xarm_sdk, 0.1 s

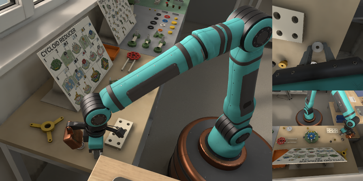R 646 398 742, 0 0 -100, -32 95 0, 34. Camera 461 851 1465, 11 -76 -64, -97 -23 10
arm.set_servo_cartesian([646.1, 398.2, 742.3, -179.9, -0.2, -161.3])
arm.set_gripper_position(261)

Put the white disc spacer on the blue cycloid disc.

arm.set_servo_cartesian([646.5, 388.4, 755.9, -179.9, -0.3, -160.8])
arm.set_gripper_position(0)
